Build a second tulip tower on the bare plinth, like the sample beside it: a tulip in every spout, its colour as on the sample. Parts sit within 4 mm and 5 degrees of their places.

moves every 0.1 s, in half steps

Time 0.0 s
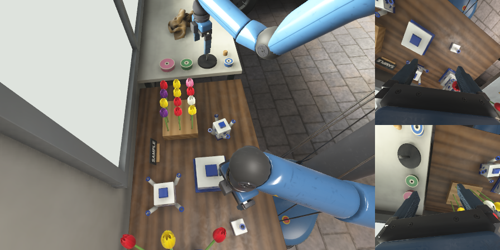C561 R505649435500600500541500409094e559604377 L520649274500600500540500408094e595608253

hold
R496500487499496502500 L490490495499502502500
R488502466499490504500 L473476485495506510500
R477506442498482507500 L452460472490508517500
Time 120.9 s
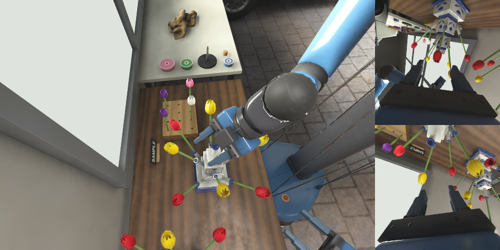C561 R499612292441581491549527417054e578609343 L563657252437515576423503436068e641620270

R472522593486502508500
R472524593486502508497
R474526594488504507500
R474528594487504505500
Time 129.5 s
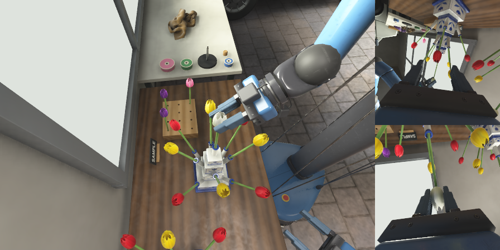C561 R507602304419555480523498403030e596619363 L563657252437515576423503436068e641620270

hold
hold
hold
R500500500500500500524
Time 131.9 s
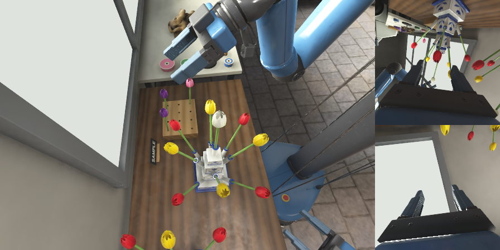C561 R483573325420556476525493403070e568609356 L563657252437515576423503436068e641620270

R487500511
hold
hold
R502500499
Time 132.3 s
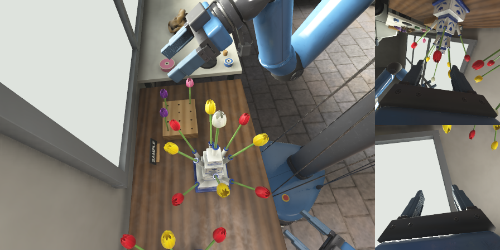C561 R482573325420555476525493403070e567608357 L563657252437515576423503436068e641620270

hold
hold
hold
hold
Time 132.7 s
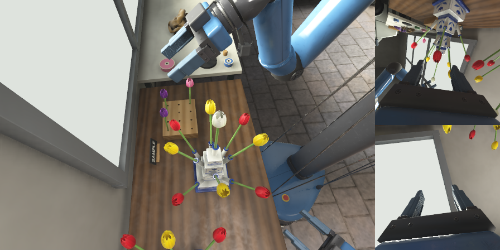C561 R482573325420555476525493403070e567609357 L563657252437515576423503436068e641620270

R500500500
hold
hold
hold
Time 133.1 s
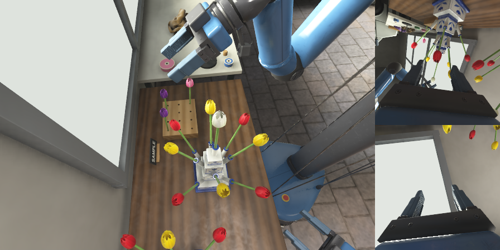C561 R482573325420555476525493403070e567609357 L563657252437515576423503436068e641620270

hold
hold
hold
hold
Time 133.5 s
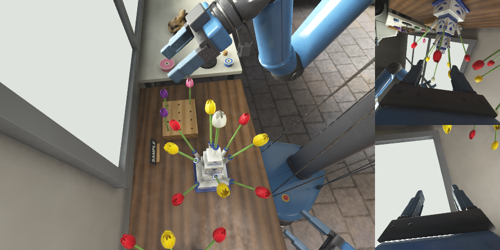C561 R482573325420555476525493403070e567609357 L563657252437515576423503436068e641620270

done
